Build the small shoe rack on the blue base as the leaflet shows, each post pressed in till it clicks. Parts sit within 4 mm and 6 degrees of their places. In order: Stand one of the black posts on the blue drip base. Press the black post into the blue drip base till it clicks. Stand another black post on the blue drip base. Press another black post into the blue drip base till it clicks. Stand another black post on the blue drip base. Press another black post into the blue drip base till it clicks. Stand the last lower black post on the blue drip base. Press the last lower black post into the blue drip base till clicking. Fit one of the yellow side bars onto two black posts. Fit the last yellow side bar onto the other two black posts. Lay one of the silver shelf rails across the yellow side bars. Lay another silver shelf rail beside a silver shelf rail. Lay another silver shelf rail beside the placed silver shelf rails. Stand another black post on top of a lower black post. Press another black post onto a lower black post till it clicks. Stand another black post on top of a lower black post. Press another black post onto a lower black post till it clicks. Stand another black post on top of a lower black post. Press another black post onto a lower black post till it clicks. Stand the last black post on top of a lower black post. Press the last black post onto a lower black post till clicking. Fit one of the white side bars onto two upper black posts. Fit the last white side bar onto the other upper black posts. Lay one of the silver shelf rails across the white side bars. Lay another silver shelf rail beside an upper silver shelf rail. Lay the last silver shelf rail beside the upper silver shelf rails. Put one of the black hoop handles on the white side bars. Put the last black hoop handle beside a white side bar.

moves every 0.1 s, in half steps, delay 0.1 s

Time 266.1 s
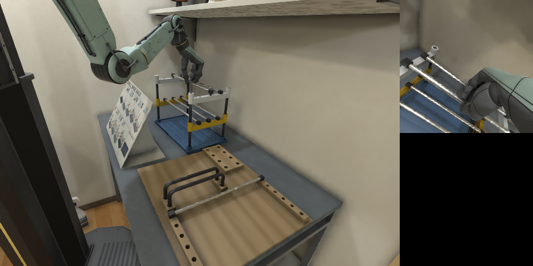C527 R490560502492600495584510553007t519542648i531568650m508568650r486552568e431531417

R500508500
R500506500t501508498i499496499m500496499
Rt501500500i500499500m500499500
Rt500499500i500501500m500501500
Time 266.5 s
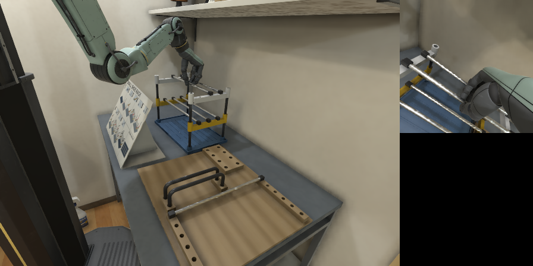C527 R490562502492600495584510553007t519542648i530568650m508569650r486552568e430532416

hold
Rt500500499i500501500m500501500
Rt500500499i500502500m500501500
Rt500497500i500504500m500504500
Rt500496500
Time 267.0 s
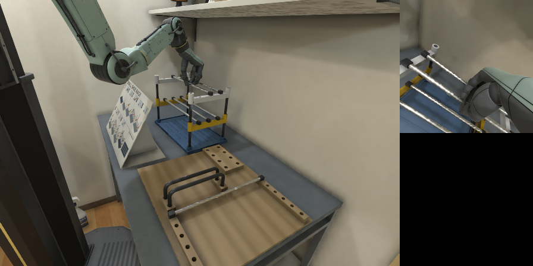C527 R490562502492600495584510553011t519540648i531570650m508570650r486552568e430532416

Rt500498501r500499501
Ri500502500r500498505
Rr501497508
Rr501497508
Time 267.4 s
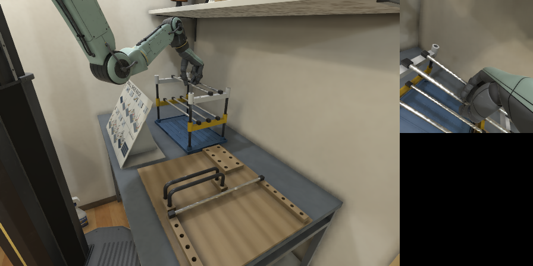C527 R490562502492600495584510553018t519537649i531574650m508574650r486551569e430532416

Rr500499506
Rr500500504
hold
R501492498
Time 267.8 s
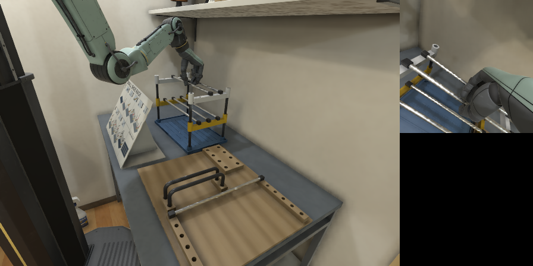C527 R490562502492600495584510553018t519537649i531575650m508574650r486549578e430532416

R501480498
R497468497500504500500
R491464492500508500500
R484462478502514501500
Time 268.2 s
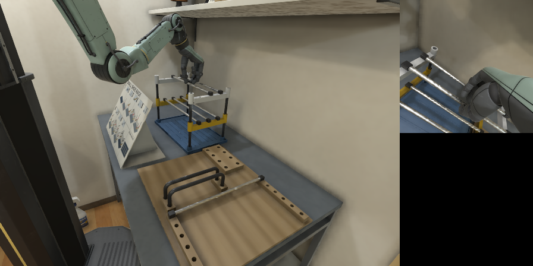C527 R490558502492600495585509552018t519537649i531575650m508574650r487549579e431531417

R482458455504520502500
R493458431506526502500
R509468410505532504500
R526482400503534503500
